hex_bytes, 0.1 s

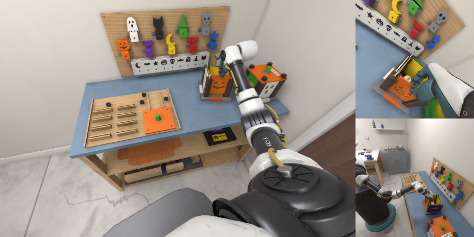R 249 462 689, -1 100 7, -9 -7 99, 0, tips 15 38 123, 21 51 125, 7 50 125, -10 40 60, -21 38 54. Base. Head -29 49. Camera 641, 1 78 63, 100 -1 0

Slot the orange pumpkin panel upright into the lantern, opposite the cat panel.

8057FA83B800800800FF8800800800800800800800800800800800800800800800800800800800800
